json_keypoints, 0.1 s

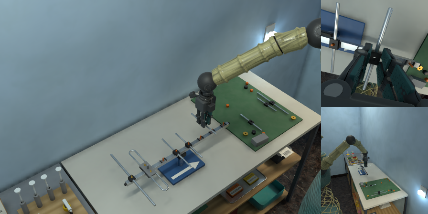R 754 -116 1004, 0 0 -100, -19 -98 0, 21. Base. Camera 51 966 2231, 50 -55 -67, -74 -67 0
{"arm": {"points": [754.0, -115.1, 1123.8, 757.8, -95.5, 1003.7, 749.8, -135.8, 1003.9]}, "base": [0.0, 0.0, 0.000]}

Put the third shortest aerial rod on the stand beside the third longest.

{"arm": {"points": [750.8, -106.8, 1118.1, 752.6, -97.4, 998.1, 748.7, -117.3, 998.2]}}
